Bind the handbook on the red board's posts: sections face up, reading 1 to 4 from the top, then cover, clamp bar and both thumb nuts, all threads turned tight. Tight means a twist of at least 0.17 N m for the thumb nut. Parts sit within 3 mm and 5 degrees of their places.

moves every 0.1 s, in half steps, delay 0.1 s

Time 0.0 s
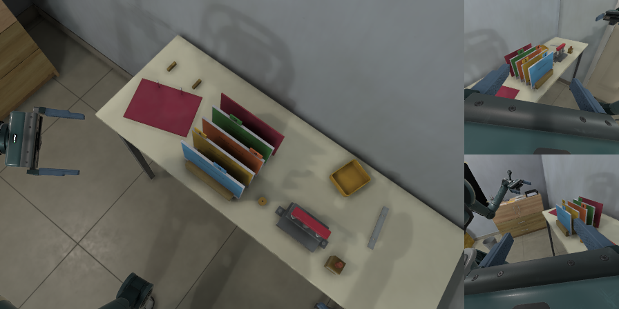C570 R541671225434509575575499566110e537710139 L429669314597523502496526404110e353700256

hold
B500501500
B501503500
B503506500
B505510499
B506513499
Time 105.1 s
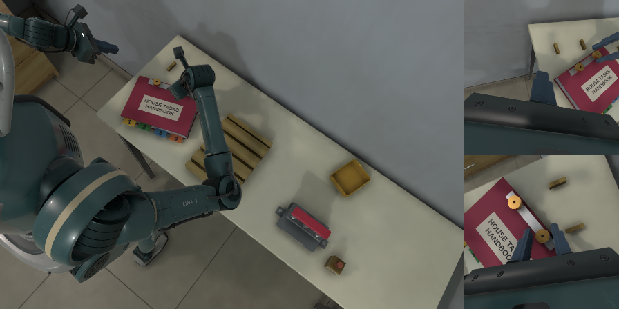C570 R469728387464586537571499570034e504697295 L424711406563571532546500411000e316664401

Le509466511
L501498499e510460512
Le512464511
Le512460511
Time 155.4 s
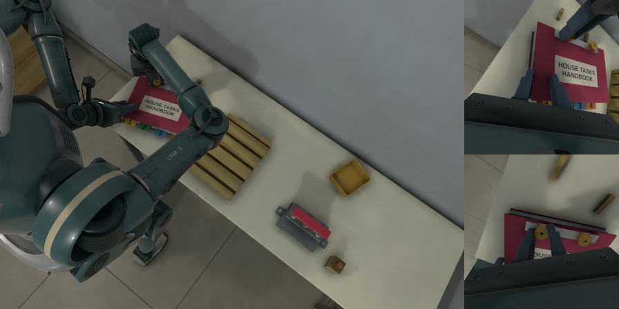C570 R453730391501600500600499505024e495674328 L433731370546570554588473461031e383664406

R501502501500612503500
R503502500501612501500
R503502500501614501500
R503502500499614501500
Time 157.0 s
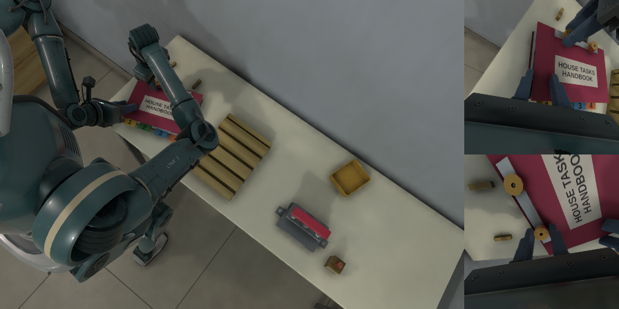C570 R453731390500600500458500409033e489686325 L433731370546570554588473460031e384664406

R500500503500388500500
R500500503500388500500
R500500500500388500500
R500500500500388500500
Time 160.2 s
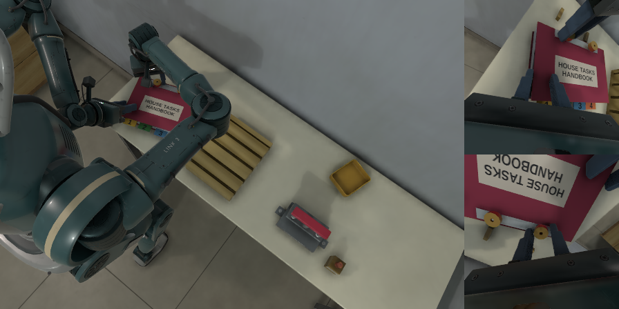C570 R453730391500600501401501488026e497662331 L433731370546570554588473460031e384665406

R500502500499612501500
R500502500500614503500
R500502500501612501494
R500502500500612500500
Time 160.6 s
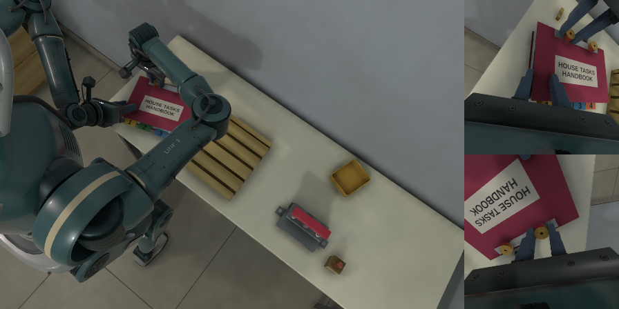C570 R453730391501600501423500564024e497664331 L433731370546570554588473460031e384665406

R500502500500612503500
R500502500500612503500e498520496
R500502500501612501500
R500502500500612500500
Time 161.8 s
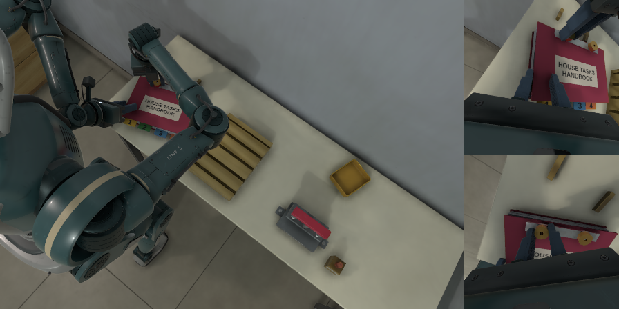C570 R453730391501600500600499502024e496673329 L433731370546570554588473460031e383665406

R500502500501612501500
R500502500500612503500
R500502500500612503500
R500502500499612501500
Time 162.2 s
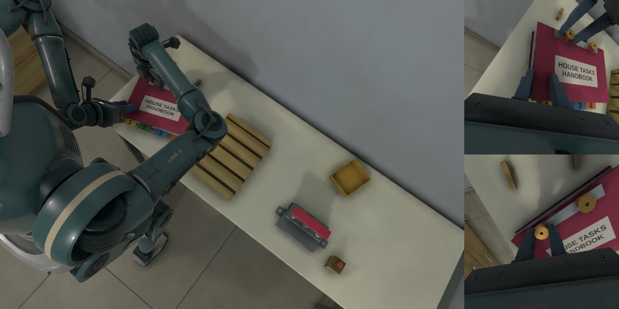C570 R453730391500600500570500429024e494677328 L433731370546570554588473460031e383665406

R500502500500612500500e487528493
R500502500500612500500
R501504501501612501500
R501504501501612501500
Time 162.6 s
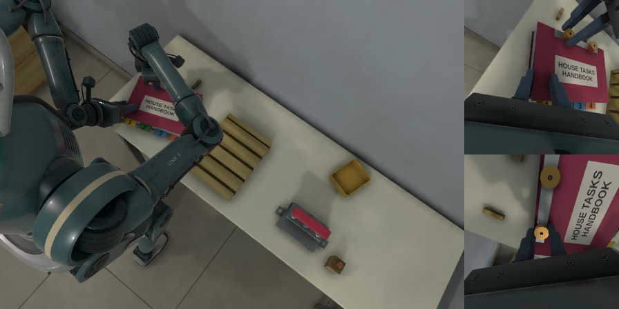C570 R453730391501600500496500400024e492682327 L433731370546570554588473460031e383665406

R503504500501604501500
R503504500500568500500
hold
hold
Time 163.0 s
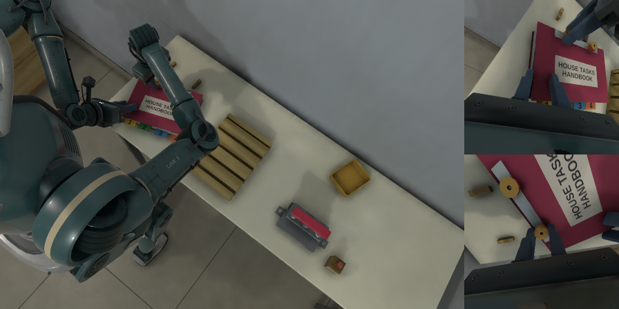C570 R453730391500600501441501420024e490686325 L433731370546570554588473460031e383665406

hold
R500500500500500500500
hold
hold
hold
R500500500500500500500
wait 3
R500502500500454500510
R500502500500408500507
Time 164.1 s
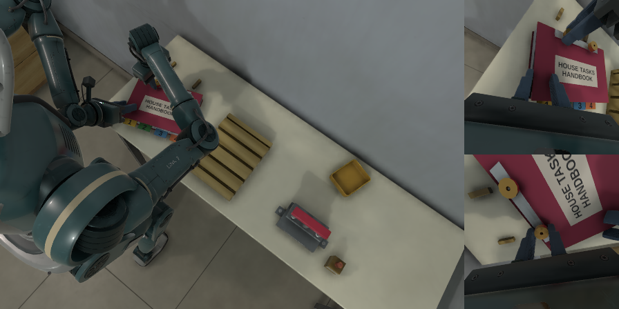C570 R453730391500600501442501418024e490686325 L433731370546570554588473460031e383665406

R500502500499388499500
R501500501499388499500
R501500501500388500500
R501500501500388500500
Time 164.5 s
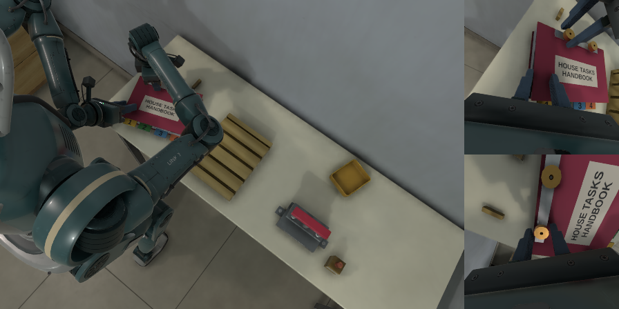C570 R453730391500600500518500402031e492682327 L433731370546570554588473460031e383665406

R500500500500388500500
R500500500500388500500
R500500500500388500500
R500500500501388499500
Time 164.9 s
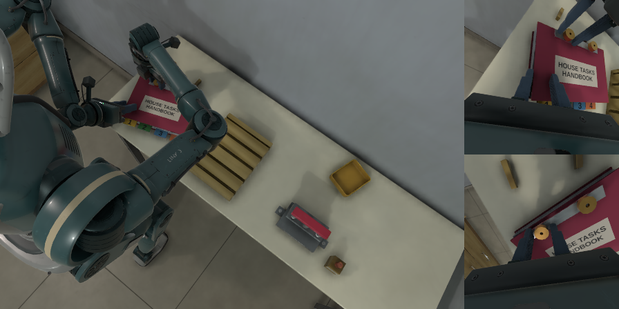C570 R453730390500600500584500446031e494677328 L433731370546570554588473460031e383665406

R501500501501388499500
R500500500500390500500
R501500501500388500500
R500500500499388499500
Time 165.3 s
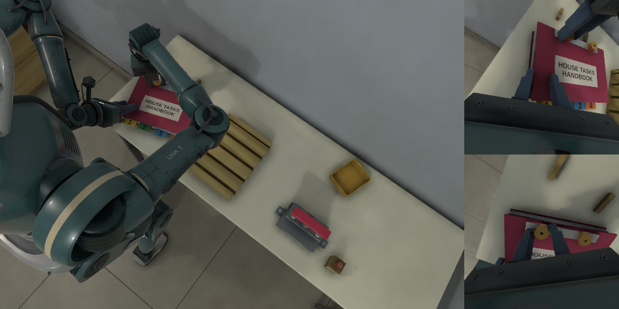C570 R453730390500600500597500523031e496672329 L433731370546570554588473460031e383665406

R500500500499388499500
R499500501500388500500
R500500503500388500500
R500500500500388500500
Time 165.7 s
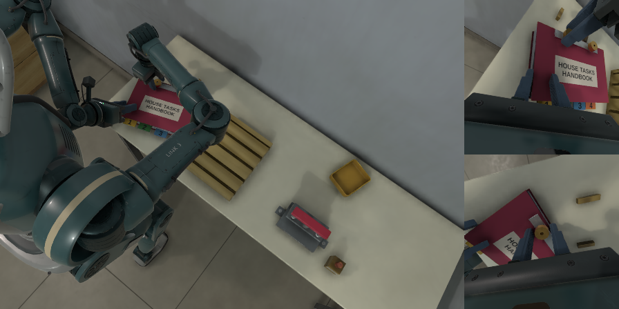C570 R453730391500600500550499587031e497669329 L433731370546570554588473460031e383665406

R500500500500388500500
R501500501500388500500
R501500501500388500500
R500500500501388499500
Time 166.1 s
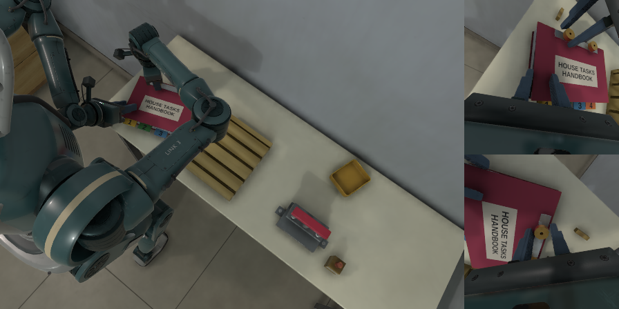C570 R453730391500600500471500596031e497666330 L433731370546570554588473460031e383665406

R500500500501388499500
R500502500499388499500
R500502500499388499500
R499500501500388500500
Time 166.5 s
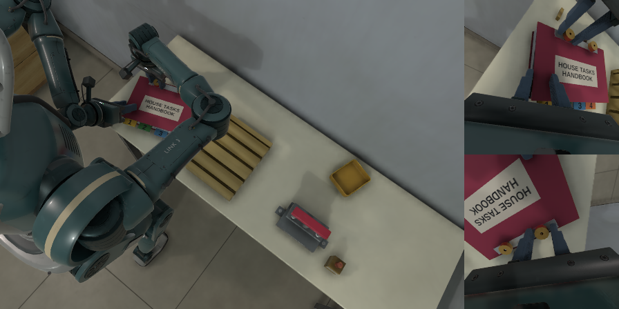C570 R453730390501600500411500545031e497663331 L433731370546570554588473460031e383665406

R501500501500388500500
R501500501499396499500
R500500500500432500500
hold
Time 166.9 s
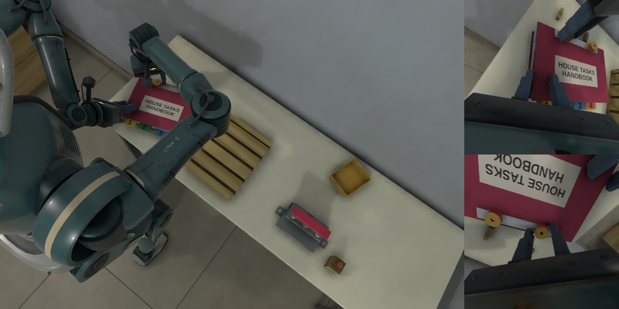C570 R453730391500600500404500471031e497661331 L433731370546570554588473460031e383665406

hold
hold
R500500500500546500489
R500500500500590500500
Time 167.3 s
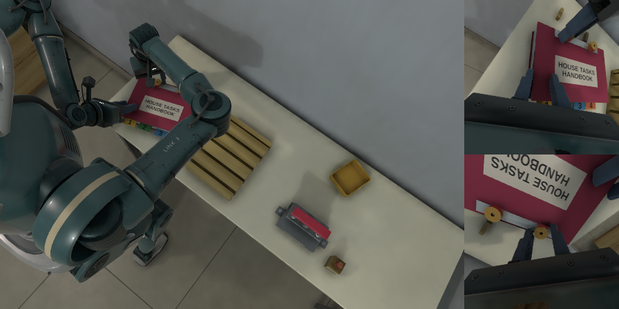C570 R453730390500600501405500469031e498661331 L433731370546570554588473460031e383665406

R501502501500610500500e499514499
R499502501499612501500
R499502501499612501500
R499502501501612501494
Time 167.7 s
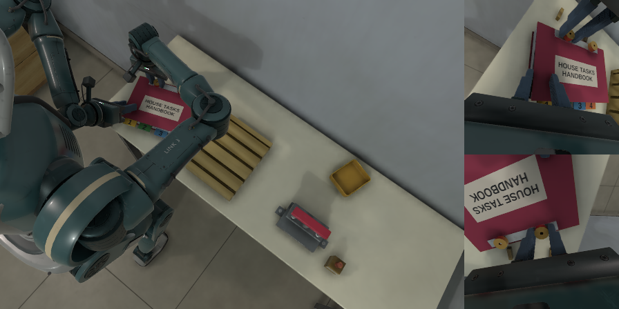C570 R453730390501600500411501546024e497663331 L433731370546570554588473460031e383665406

R500502500501612501500
R500502500501612501500
R500502500500612503500
R500502500500612503500e498522493
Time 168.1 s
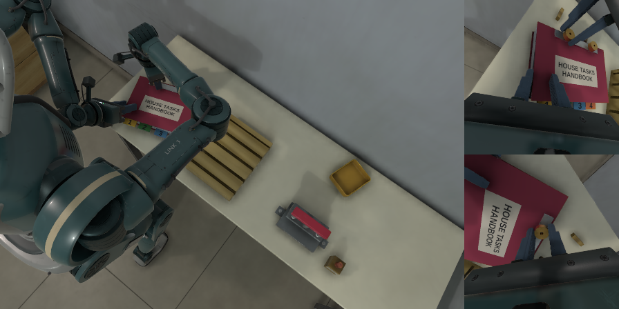C570 R453730390501600500472500596024e497665330 L433731370546570554588473460030e383665406

R500502500501612501500
R500502500501612501500
R500502500501612501500
R500502500500612500500
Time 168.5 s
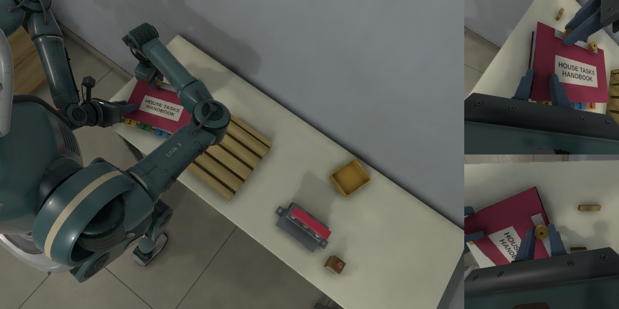C570 R453730391500600500551499586024e497669329 L433731370546570554588473460031e383664406

R500502500499610501500
R500502500499612501500
R500502500499612501500
R500502500501612501500
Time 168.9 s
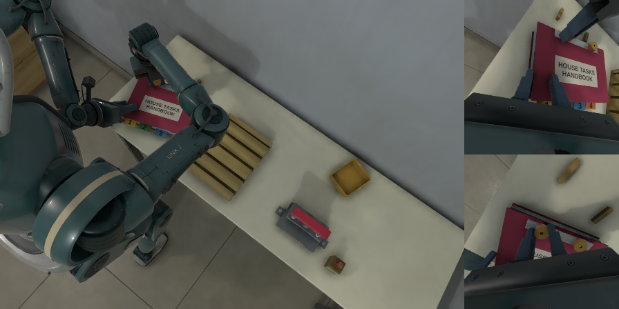C570 R453730391501600500597499522024e496672329 L433731370546570554588473460031e383665406

R500502500501612501500
R500502500500612503500
R500502500500612503500
R500502500500612503500
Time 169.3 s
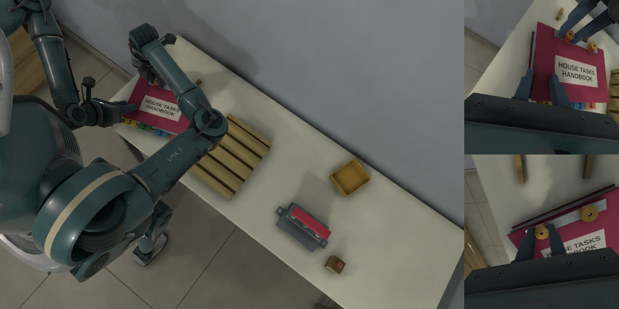C570 R453730391501600500583500445024e495675328 L433731370546570554588473460031e383665406

R500502500500612503500e490528493
R500502500499612501500
R500502500500612500500
R500502500501612501500
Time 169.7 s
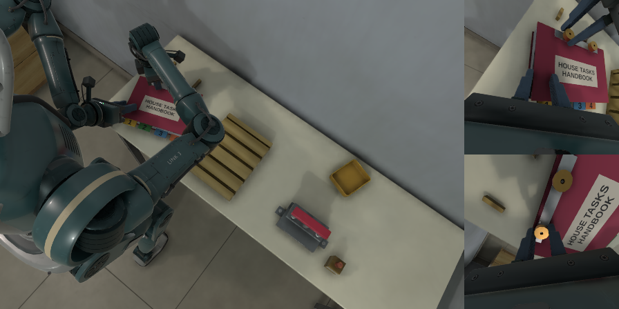C570 R453730391500600500517500401024e493680327 L433731370546570554588473460031e383665406

R500504500501612501500
R500504500501604501500
R500504500500566500500
R500504500500526500500
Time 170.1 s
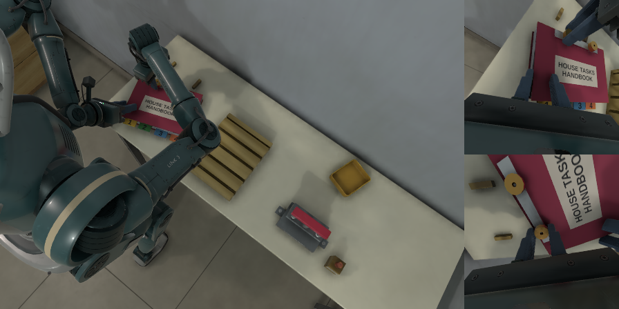C570 R453730391501600501445501417024e490685326 L433731370546570554588473460031e383665406

hold
hold
R500500500500500500500
hold
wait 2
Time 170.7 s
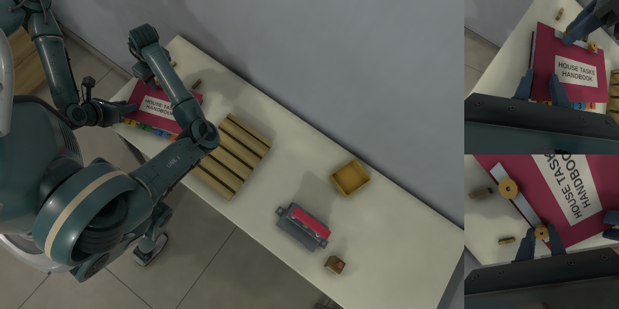C570 R453730391501600501440501420024e490686326 L433731370546570554588473460031e383665406

R500500500500500500500
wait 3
R500500500500492500510
R500502500500452500506
R501502501500412500500
R501502501500392500500
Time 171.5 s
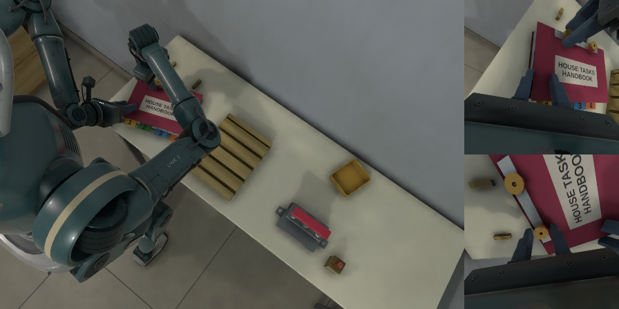C570 R453730390500600501459501409030e491685326 L433731370546570554588473460031e383665406

R501500501500388500500
R500500500499388499500
R500500500500388500500
R500500500500388500500
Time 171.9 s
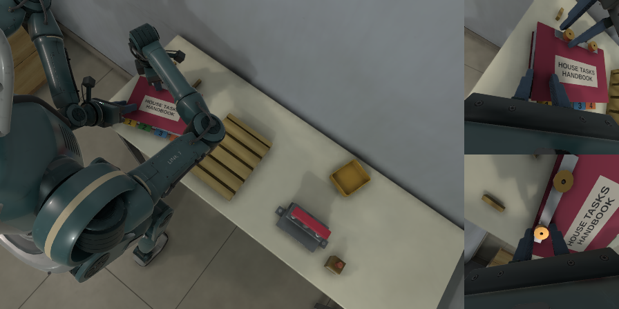C570 R453730390500600500538500407030e493680327 L433731370546570554588473460031e383665406

R501500501500388500500
R500500503501388499500
R500500500501388499500
R500500500500388500500
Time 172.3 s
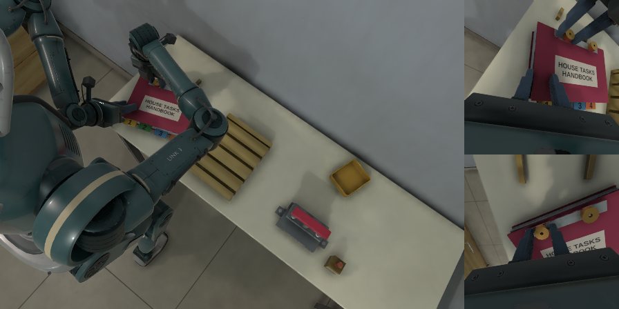C570 R453730391500600501593500464030e495675328 L433731370546570554588473460031e383665406

R500500500499388499500
R500500500499388499500
R500500500500388500500
R501500501500388500500
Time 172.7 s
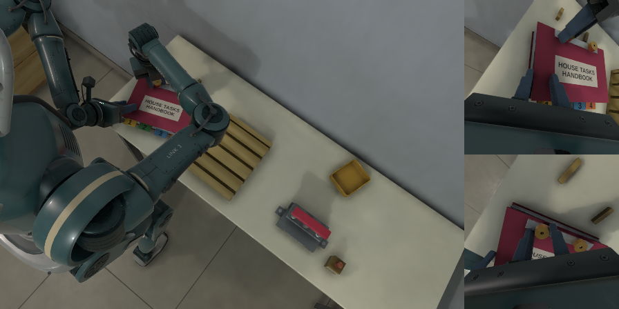C570 R453730390501600500590499543030e496671329 L433731370546570554588473460031e383665406

R501500501500388500500
R499500501500388500500
R500500500500386500500
R500500500500388500500
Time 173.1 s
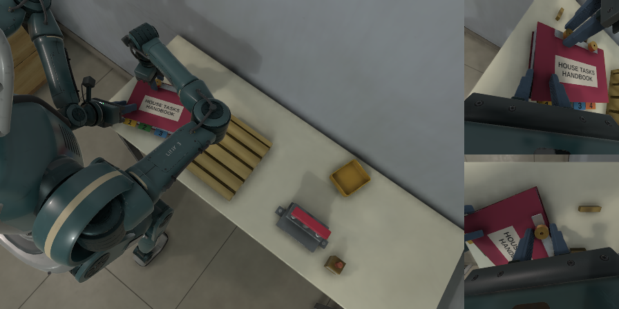C570 R453730390500600500531500595030e497668330 L433731370546570554588473460031e383665406

R501500501500388500500
R500500500501388499500
R500500500501388499500
R500500500499388499500
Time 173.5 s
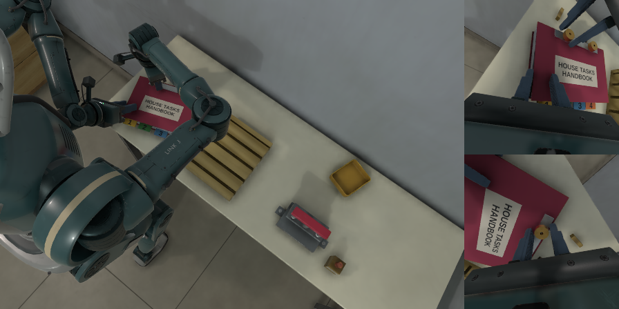C570 R453730390500600501452499588030e497665330 L433731370546570554588473460031e383665406

R501502501499388499500
R500500503500386500500
R500500500500388500500
R500500500500388497500
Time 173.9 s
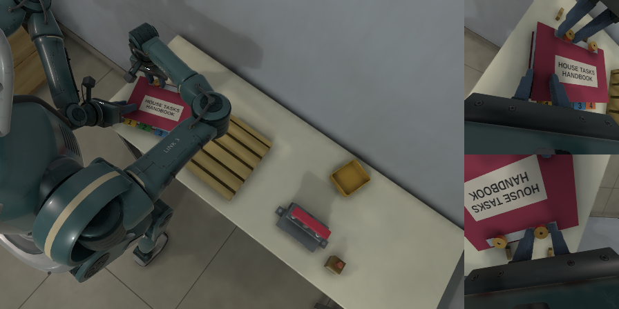C570 R453730391500600501403500525030e497662331 L433731370546570554588473460031e383665406

R500500500501396499500
R499500501500432500500
hold
hold
